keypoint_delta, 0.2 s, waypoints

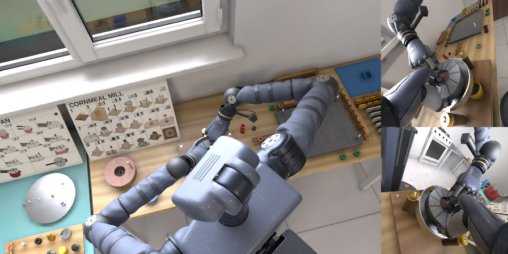R 6 1190 558, -6 100 -7, -60 -10 -79, 19, tips 15 23 124, 15 70 126, 6 45 63, -10 43 56, -22 42 51. L -54 1190 480, 5 100 8, -60 10 -79, 19, tips 15 -24 124, 15 -70 126, 6 -45 63, -10 -43 56, -22 -42 51. Base. Camera 1307, -8 88 48, 100 9 0

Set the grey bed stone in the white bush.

R500508500491498489509501513t502517496i502481494m500500500r500500500l500500500 L500507499509499512491502488t502482495i502519494m500500501r500501500l500500500 B500500500
